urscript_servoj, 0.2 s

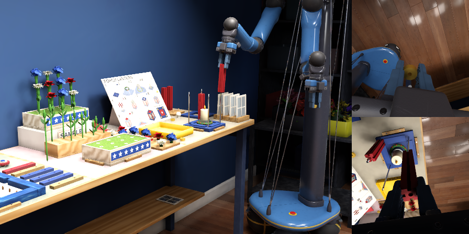R joints -40 41 78 -3 -105 -1, 560 175 1170, 22 13 -97, -63 77 -4, 25. L joints 66 -2 114 0 -109 30, 219 532 1008, 2 6 -100, 99 10 3, 24. Torso joints 845. Base. Camera 1446 2546 1425, -25 -95 -21, -97 26 0
servoj([-0.6988, 0.7222, 1.3660, -0.0448, -1.8337, -0.0088]) # right
rq_move(187) # right
servoj([1.1564, -0.0369, 1.9962, -0.0010, -1.8977, 0.5188]) # left
rq_move(191) # left
set_torso([0.845])
set_base([0.000, 0.000, 0.0000])

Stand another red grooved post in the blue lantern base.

servoj([-0.6998, 0.7103, 1.3613, -0.0431, -1.8214, -0.0062]) # right
rq_move(211) # right
servoj([1.1572, -0.0375, 1.9976, -0.0007, -1.8982, 0.5181]) # left
rq_move(254) # left
set_base([0.000, 0.000, -0.0002])
